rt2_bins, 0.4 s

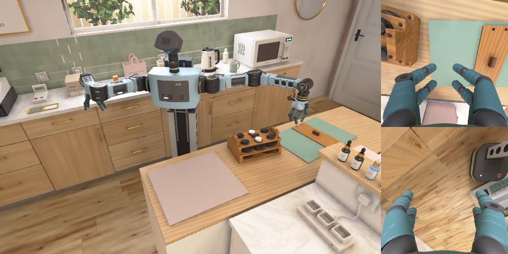R 78 -590 182, 0 0 -100, 0 100 0, 112, tips 19 -66 131, 19 66 131, -19 66 131, -19 -66 131. L 133 754 187, 0 0 -100, -63 78 0, 29, tips 19 23 131, 19 -23 131, -19 -23 131, -19 23 131. Base. Camera 1391 329 916, -83 -15 -54, -15 99 -4

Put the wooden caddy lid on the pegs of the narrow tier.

0 127 128 128 128 128 128 0 128 128 128 128 128 128 128 128 128 128 128 128 127 128 128 128 128 128 190 128 128 128 128 128 128 128 128 128 128 128 128 80 203 128
